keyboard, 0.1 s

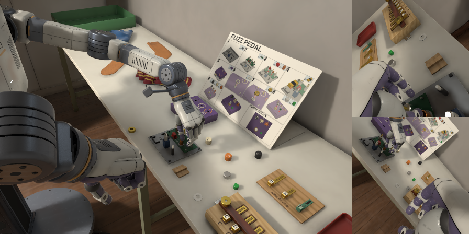R -97 364 281, 0 100 0, 63 0 78, 11, tips 15 29 124, 15 65 126, 6 44 74, -10 40 66, -21 39 60. L 40 578 651, 0 100 0, -54 0 84, 10, tips 15 -29 125, 15 -65 125, 7 -43 74, -10 -40 66, -21 -39 59. Base. Camera 627, 1 60 80, 100 -1 0

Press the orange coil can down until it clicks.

R> x1 L> f3
